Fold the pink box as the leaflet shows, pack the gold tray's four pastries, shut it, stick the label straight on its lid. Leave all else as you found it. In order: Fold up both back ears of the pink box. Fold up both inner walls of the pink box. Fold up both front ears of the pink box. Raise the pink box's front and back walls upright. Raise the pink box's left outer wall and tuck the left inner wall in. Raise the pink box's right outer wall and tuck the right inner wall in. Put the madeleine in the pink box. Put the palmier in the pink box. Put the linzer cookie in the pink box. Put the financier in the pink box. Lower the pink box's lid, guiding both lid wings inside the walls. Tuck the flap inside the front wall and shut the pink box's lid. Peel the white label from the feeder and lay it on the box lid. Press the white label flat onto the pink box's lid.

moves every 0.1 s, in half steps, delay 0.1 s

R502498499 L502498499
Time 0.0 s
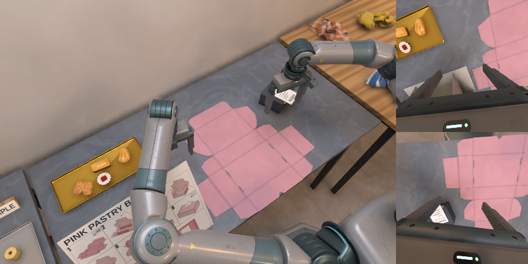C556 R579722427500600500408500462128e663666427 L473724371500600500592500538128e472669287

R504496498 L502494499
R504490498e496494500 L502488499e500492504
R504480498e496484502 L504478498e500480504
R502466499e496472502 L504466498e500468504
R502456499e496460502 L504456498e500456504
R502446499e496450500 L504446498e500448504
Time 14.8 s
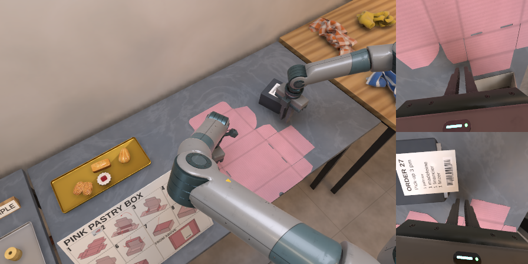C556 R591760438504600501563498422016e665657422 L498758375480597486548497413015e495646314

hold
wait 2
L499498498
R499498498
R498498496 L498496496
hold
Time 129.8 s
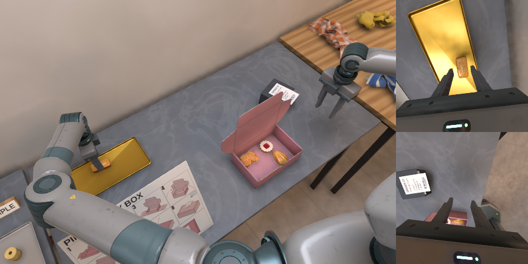C556 R618721419500600500557500418056e688639373 L395755385500600500457500591054e414655307

L501542497
L501534497
L501522497
hold
hold
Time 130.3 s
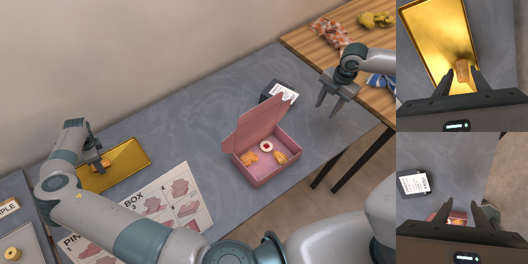C556 R618721419500600500557500418056e688639373 L395762385500600500458500591054e416659309

hold
L502498499500500500497
L502498499500500500496
hold
L501496497500500500497
hold
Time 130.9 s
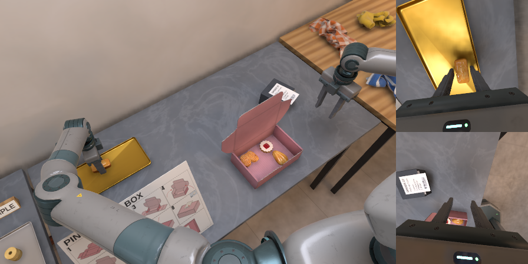C556 R618721419500600500557500418056e688639373 L395763385500600500458500591047e416659310

L501496497500500500497
hold
L502498499500500500497
hold
L504498498500500500497
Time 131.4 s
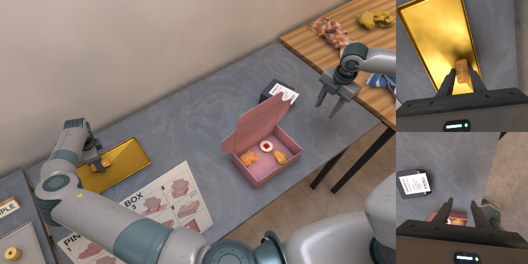C556 R618721419500600500557500418056e688639373 L395762385500600500458500591041e416659310

hold
L503496497501500502497
L501496497
hold
hold
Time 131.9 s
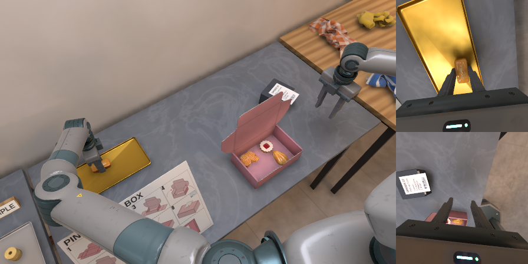C556 R618721419500600500557500418056e688639373 L395763385500600500458500591036e416659310

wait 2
L502496499500500500497
L502496499500500500496
L502496499500500500509
L503498497502500499497
hold
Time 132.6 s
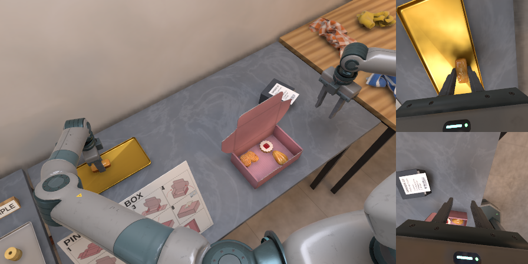C556 R618721419500600500557500418056e688639373 L395762385500600500458500591033e416659310

hold
L501498497500500500500
hold
L502498499
hold
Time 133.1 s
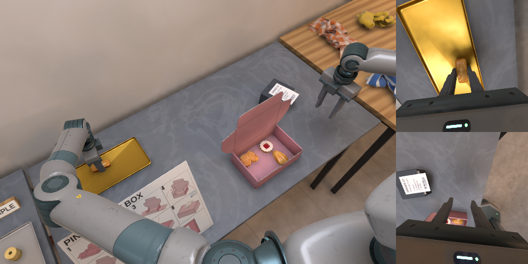C556 R618721419500600500557500418056e689639373 L395762385500600500458500591032e416659309

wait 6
L502494499
L502490499
L501476497
L501458497
L501436497e490466493
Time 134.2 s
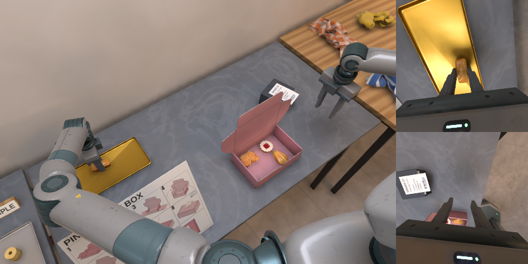C556 R618721419500600500557500418056e688639373 L395760385500600500458500591032e416658309

L503422497
L503436497
hold
hold
hold
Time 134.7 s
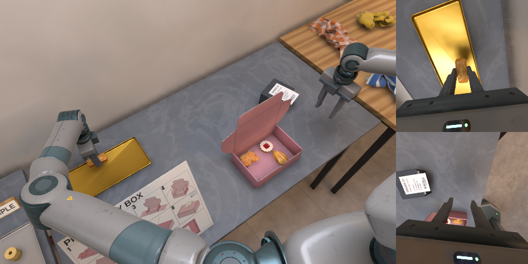C556 R618721419500600500557500418056e689639373 L395750385500600500458500591032e414653306

hold
hold
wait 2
L504466498
L514438498500504500500
L551416497500514500500
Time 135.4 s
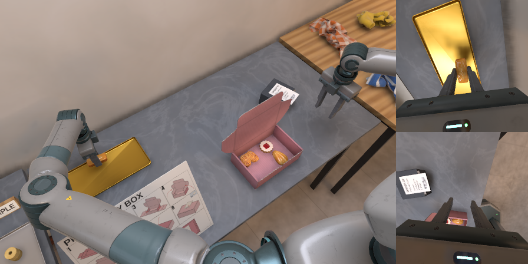C556 R618721419500600500557500418056e688639373 L395747385500600500458500591032e413651305

L594416495500524500500
L630424496500532500500e492462486
L649436494500538500500
L658444495500540500500
L661448491497542499500
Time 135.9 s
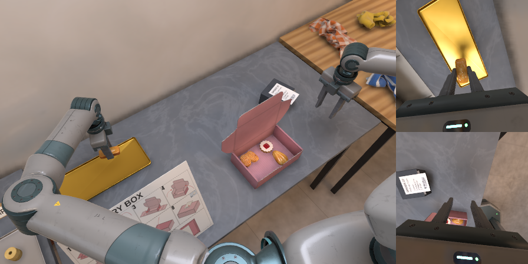C556 R618721419500600500557500418056e689639373 L415734385499600501474499597032e411645301

L661448493499542498500
L663450492499542498500e515482539
L663448492499542498500e520478548
L663448492499542498500
L663450492499542498500
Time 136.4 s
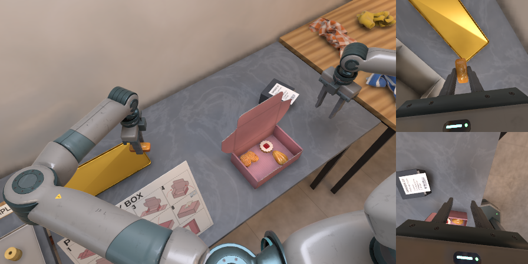C556 R618721419500600500557500418056e688639373 L446724384500600501502499600032e412641305

L663450492499542498500
L662450488499542498500e545480581
L661450482498544501500e548476582
L657452469498546501500e551472580
L657454458500550500500
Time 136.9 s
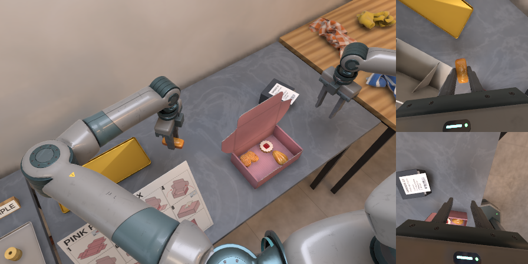C556 R618721419500600500557500418056e688639373 L477715382500600500531500595032e419637318

L652454449499554498500
L652456442499556498500
L653466444499554498500
L656482452499552498500
L659506463499548498500e608500603
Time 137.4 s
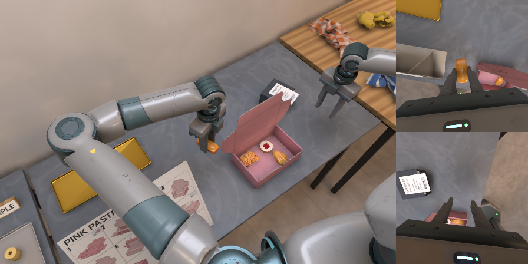C556 R618721419500600500557500418056e689640373 L507707373500600501562500578032e430633333

L660526476499542498500e622510605
L656546491500536500500
L650562502500528500500
L642578517499520498500
L631592528
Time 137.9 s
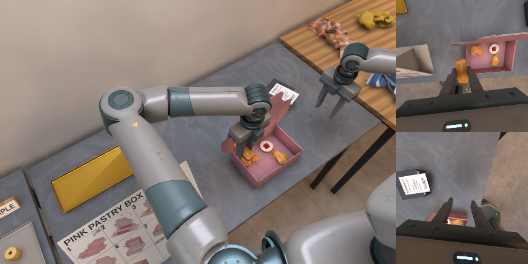C556 R619721419500600500557500418056e688639373 L537714370499600500580501560032e453635353

L617604535
L602612535
L571606525e579574524
L540594515e549560511
L514578507
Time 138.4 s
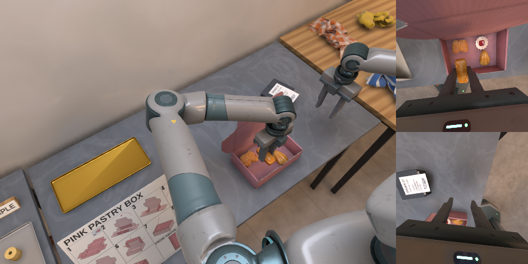C556 R619721420500600500557500418056e689639373 L558734377500600499582501557032e475649364

L500572500
L497574499
L494582496
L494586496
L490586493
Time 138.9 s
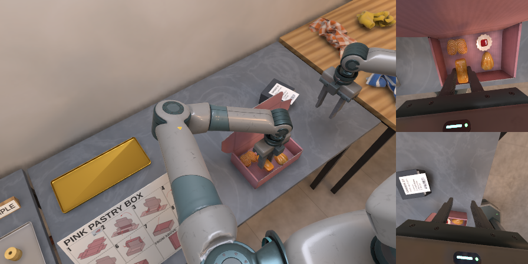C556 R619721419500600500557500418056e688639373 L559750377500600499582500557032e478659364

L493570494e507542492
L496552495
L497534497
L499520498502500499517
hold
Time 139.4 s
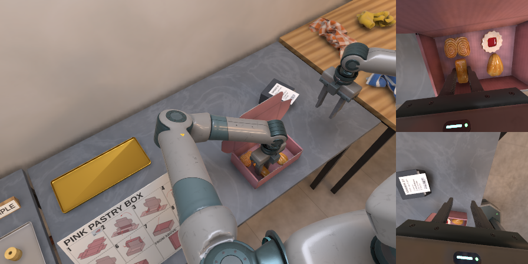C556 R619721419500600500557500418056e689639373 L558762377500600500582500557046e479667362

hold
hold
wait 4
L494500496
hold
hold
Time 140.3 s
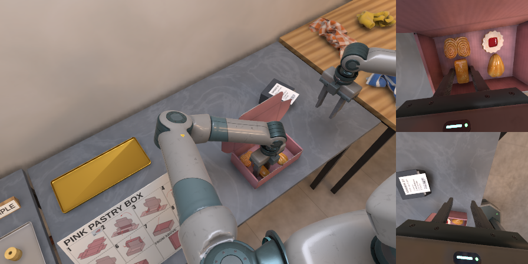C556 R619721419500600500557500418056e689639373 L558763377500600500582500557049e479668362

hold
hold
L499468498
L501434497
L502386499
L503352501e490406516
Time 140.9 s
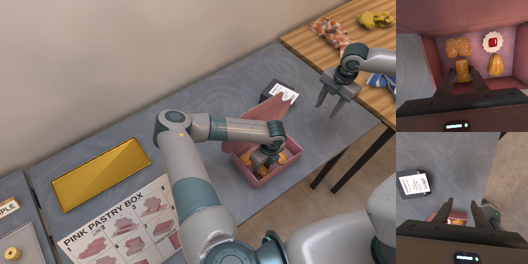C556 R619721419500600500557500418056e689639373 L558760377500600500582500557049e478666362

L502330499
L502326499
L501348497
L498378496
L498422496
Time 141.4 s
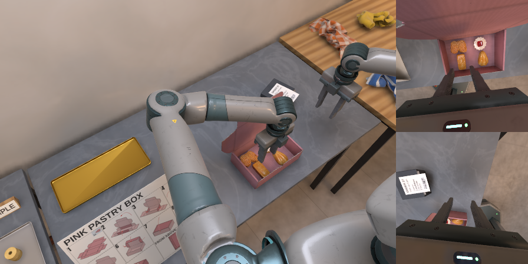C556 R619721419500600500557500418056e689639373 L559730377501600501582499557049e475647364

hold
L499482498
hold
hold
L498498496
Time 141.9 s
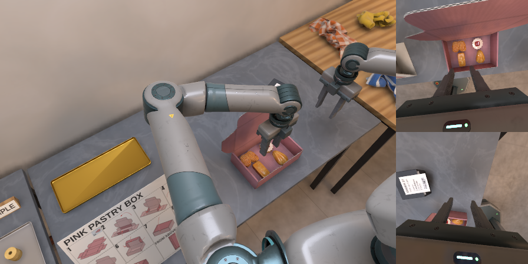C556 R619721419500600500557500418056e689639373 L558720377500600500582500557049e475641364

hold
B497495503
B493485509
B487474516
B483464522
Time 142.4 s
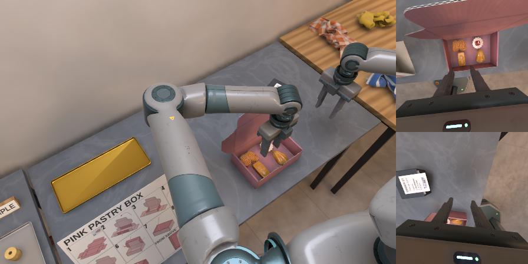C556 R619721419501600500559500419056e690639373 L559720376501600500581499558049e476641362

B478456527
B475448532
B473443535
B472440537
L500500500 B471439538
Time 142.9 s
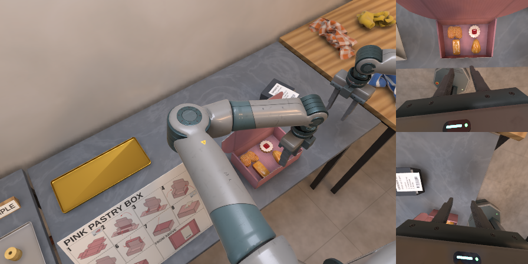C556 R629721416500600500567500426056e703639378 L575720366500600500574499567049e492641345

B471439538
B472441536
B474446533
B477452529
B481460525
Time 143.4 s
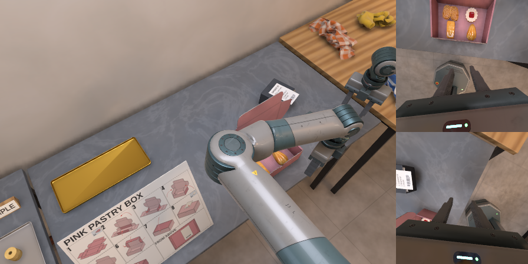C556 R641721414500600500576500435056e719639386 L594720357500600500565500576049e514641325

B485470519
B490480513
L496498495500500500500 B495491506
hold
hold
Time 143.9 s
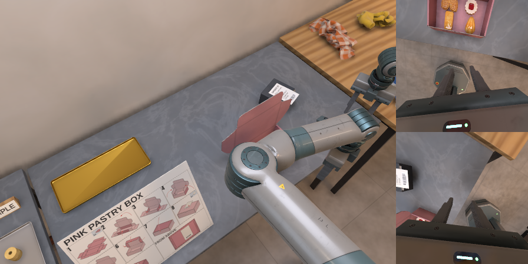C556 R645721413500600500579500439056e725639390 L601720355500600500561500579049e525641317

hold
L504498498
hold
hold
hold
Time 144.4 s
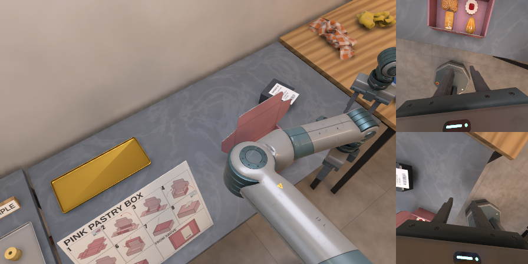C556 R645721413500600500579500439056e726639390 L601720355500600500561500579049e525641317

hold
R480492500500502500500 L477494504500514500507
R465486505501506502500 L455488512501532502500
R445480509503508501500 L423480524502554504500
R431476512503510501500 L397476529500570504500
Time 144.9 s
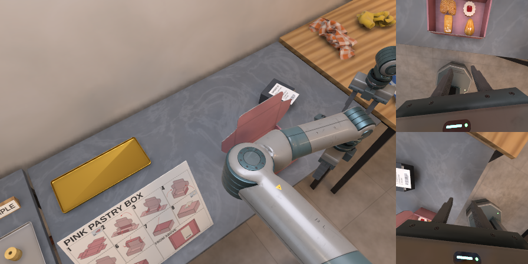C556 R642720414500600500578500438056e724639391 L597719356499600500568500573056e524641316

R416472514503512503500 L379474528500580504500
R405470514503514503500 L368472524500586504500
R400468517503516503500 L364472515500588504500
R397466516503516503500e401486510 L363470507501588506500e436478432
R398464517503516503500e399486509 L361470503501588506500e438474427
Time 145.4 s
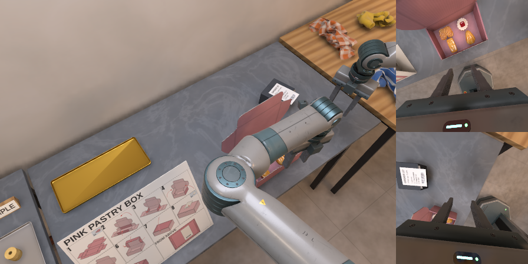C556 R625715417498600502573503431056e710638393 L573714361497600501596502528056e513637306

R398464517504516505500e399484504 L360470502501588506500
R398466517504516505500 L360470502501588506500
R398466517504516505500 L363472507501588506500
R398466517504516505500 L369472526501590506500
R400468517503516503500 L377470549501590506500
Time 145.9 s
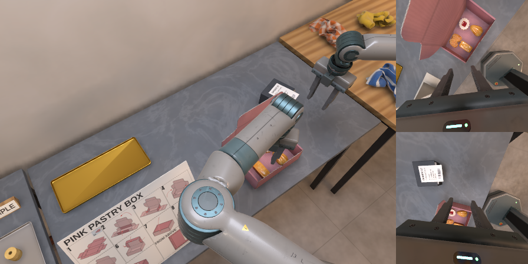C556 R606709421497600504565505424056e691635394 L546709362495600504595505469056e501633292

R408476515503514503500 L388470577501590506500
R418484513503512503500 L400474594501586506500e521496532
R435498507503508503500 L427490592501570506500e531500543
R448506502503506503500e441506487 L458506576502552504500
R469508499 L482512548502530504500
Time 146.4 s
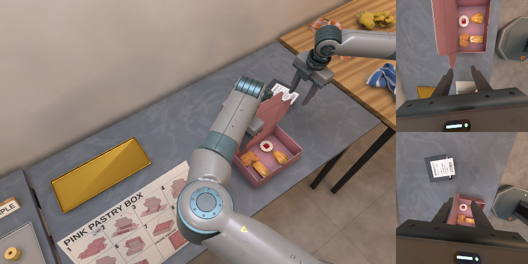C556 R587706424495600506558508419056e672634391 L525706379496600506562507422056e502632293

hold
hold
hold
R501498497
hold
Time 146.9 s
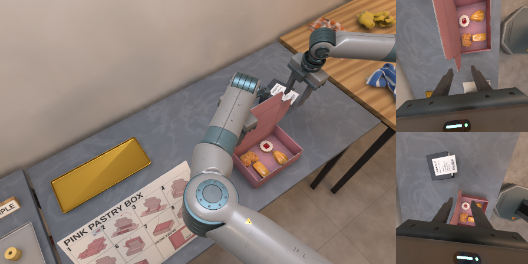C556 R585707424495600507557509418056e669634391 L524707382495600507557509418056e503632295

L502498499
hold
R504498498 L504496500
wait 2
R504498498
hold
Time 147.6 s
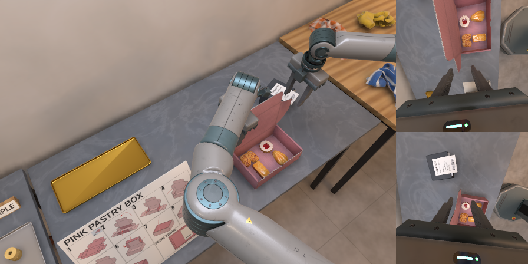C556 R585707424495600507557509418056e670634391 L525707382495600507557509418056e504632295

hold
R502508499 L502510499
R502522499 L502524499
R501542502 L500544500
R499556503500500500496 L498558501500500500496
R499560503 L499560503
R499556503500500500496 L499554503500500500496
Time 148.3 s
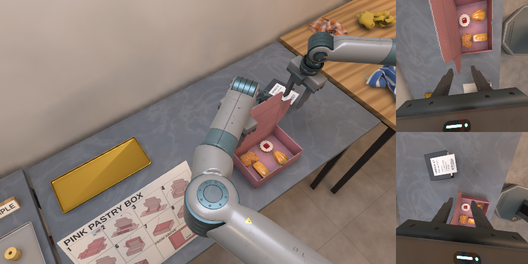C556 R585712424495600507557509418052e669637391 L525712382495600507557508418053e504636296

R501542502 L501542502
R502530499500500500496 L500530500500500500496
hold
R501506497503500501496 L501508497503500501496
hold
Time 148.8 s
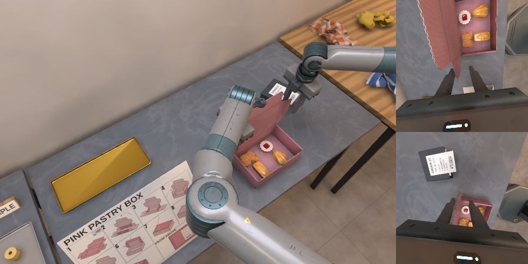C556 R585721425495600507557508418040e668643390 L524721383495600507557508418041e504641297

R501500497500500500496 L501498497500500500496
L502496499500500500500
R502498499500500500496 L502496499500500500496
hold
R502498499500500500496 L503498497500500500496
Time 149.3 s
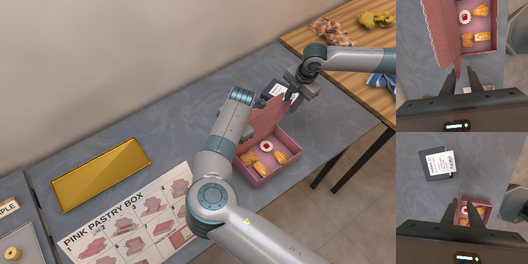C556 R585721425495600507557509418032e668643390 L524721383495600507557509418033e504641296

hold
R503498497500500500496 L503498497500500500496
L502498499
R503498497500500500496 L502498499500500500496
hold
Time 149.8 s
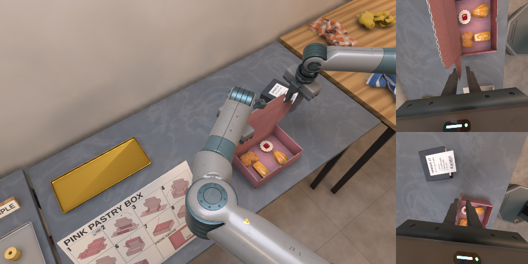C556 R585721425495600507557509418024e668643390 L524721383495600507557509418025e504641296

R502498499500500500496 L502498499500500500496
hold
R502498499500500500496 L501498497500500500496
hold
R501496497500500500497 L503496497500500500497
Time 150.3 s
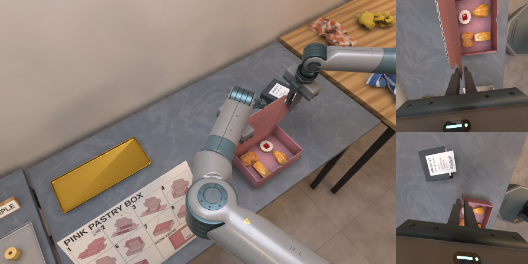C556 R585721425495600507557508418012e668643390 L524721383495600507557509418013e504641296

hold
R501496497501500502497 L502496499501500502497
hold
R503498497501502502497 L504498498500498500497
R506498493501514502500e502496499 L506498493502486499500
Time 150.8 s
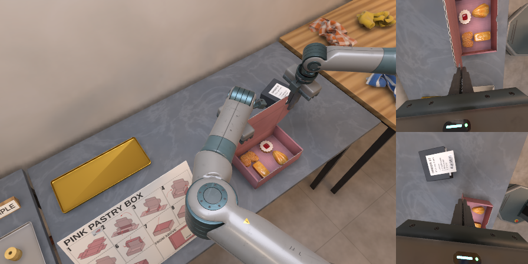C556 R585721425495600507557509418002e668643390 L524721383495600507557509418003e504641296

R509500487502530504500 L510500489504470500500
R512500479501550508500 L516500482508450499500
R514502474502564510500 L521502479510436498500
R513502470501574513500 L525502478512428497500
R512502468501578513500e526502504 L528502479512424497500e491502491
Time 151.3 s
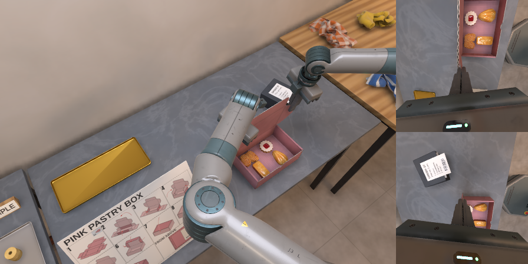C556 R586721423494599509538511408001e672642391 L526721381494599509573511433001e503641294

R509504465499578513500e520500504 L529504481513422494500
R507504466499578513500 L530504484513420494500
R502504466498578516500 L531504486515420493500
R500504467498580516500 L532504488514420492500
R497504469497580517500 L533504491514422492500
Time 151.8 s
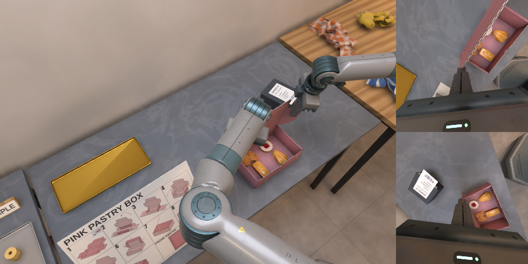C556 R587722417490599514486513402001e677642392 L531722378490599514597512479001e501642292

R495504469497578517500 L532504494516422491500
R493504470497578519500 L531504497516422491500e506512508
R489506472496578520500e497512499 L530506499517422490500
R488504473496578520500e495514498 L529504502517422488500
R488506474496574521500e499516498 L529506502520426491500
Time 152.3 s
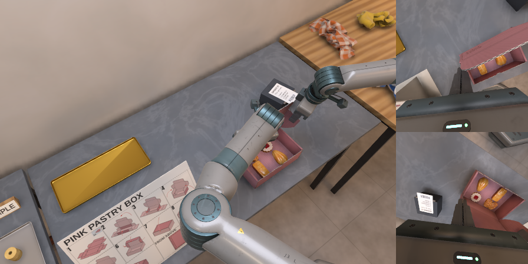C556 R586724411487597519437507423001e679644393 L537724377487597519594506532001e501645292

R500516471513556529500e522526501 L529516491531444501500e502534499
R511528466531534534500 L528528479544466515500
R522540461546516539500 L527540468553484529500
R525546462551506541500 L526546464556494536500
R524550465553502540500 L524550465556498536500
